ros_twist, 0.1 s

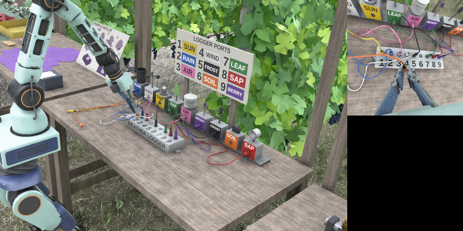R 488 -57 129, 39 -21 -90, 25 -91 32, 11. Base. Camera -453 -1362 922, 60 66 -45, 76 -65 5

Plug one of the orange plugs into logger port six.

twist: {linear: {x: 0.108, y: -0.180, z: 0.055}, angular: {x: 0.69, y: -0.76, z: -0.38}}
gripper: {position: 0.000}
cmd_vel: {linear: {x: 0.000, y: 0.000}, angular: {z: 0.00}}
